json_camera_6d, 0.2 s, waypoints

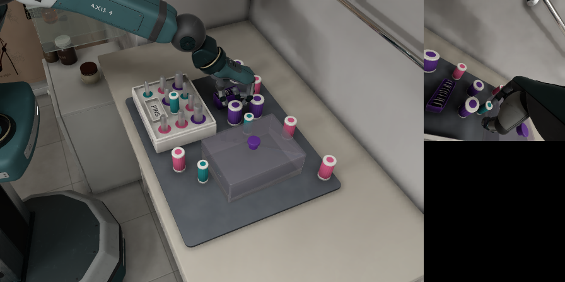R 58 -99 955, -2 65 76, 100 -4 6, 19, tips 15 23 124, 15 71 125, 7 43 74. Base. Camera 773, 1 -65 -76
{"arm": {"position": [0.058, -0.099, 0.955], "rotation": [-0.066, -0.756, 0.651, 0.998, -0.036, 0.059], "gripper": 0.019, "thumb": [0.015, 0.023, 0.124], "index": [0.015, 0.071, 0.125], "middle": [0.007, 0.043, 0.074]}, "base": [0.000, 0.000, 0.000]}

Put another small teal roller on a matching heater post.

{"arm": {"position": [0.089, -0.085, 0.961], "rotation": [-0.057, -0.755, 0.653, 0.998, -0.035, 0.047], "gripper": 0.019, "thumb": [0.015, 0.022, 0.124], "index": [0.015, 0.070, 0.125], "middle": [0.007, 0.043, 0.073]}, "base": [0.000, 0.000, 0.000]}
